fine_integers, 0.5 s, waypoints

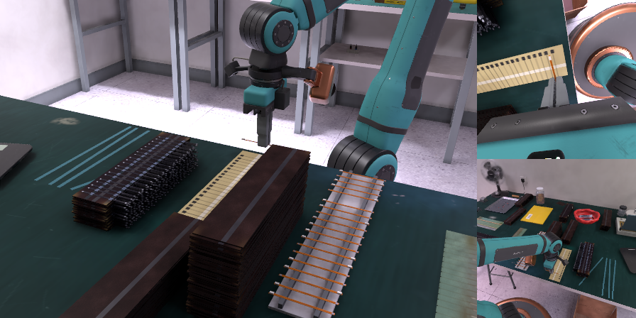R 326 -176 51, 0 0 -100, -100 6 0, 2. Camera 1165 100 470, -82 -33 -47, -37 93 1
32585,-17589,5103,-21521,22808,-17,208

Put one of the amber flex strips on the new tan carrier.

32452,-17874,4186,-21555,22845,-37,0
